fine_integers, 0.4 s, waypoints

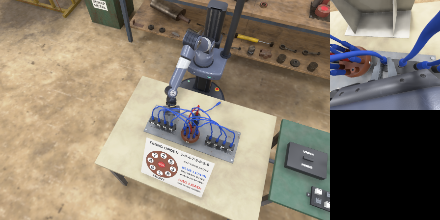R 694 -35 131, 58 23 -78, 37 -93 0, 15. Base. Camera 1329 211 1529, -45 -20 -87, -37 93 -3
69424,-3470,13122,-27962,-5389,-9896,1530,0,0,0

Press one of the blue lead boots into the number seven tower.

69396,-3481,13290,-27965,-5422,-9859,2730,6,23,-3
